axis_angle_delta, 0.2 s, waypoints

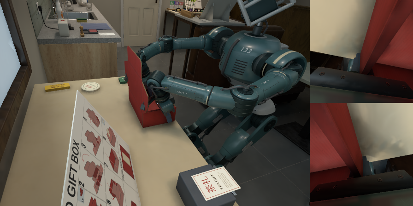R 494 -116 826, -37 0 -93, 1 -100 -1, 9. L 491 109 825, -36 0 -93, 1 -100 0, 9. Base. Camera 819 694 1334, -34 -77 -54, -93 35 8

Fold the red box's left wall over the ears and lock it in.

right position: 1.6 0.0 -0.4; rotation: 0.55 0.83 0.00 1.0; gripper: 2.4
left position: 1.6 0.0 -0.5; rotation: 0.12 0.99 0.00 1.1; gripper: 2.4
base: 0.0 0.0 0.0
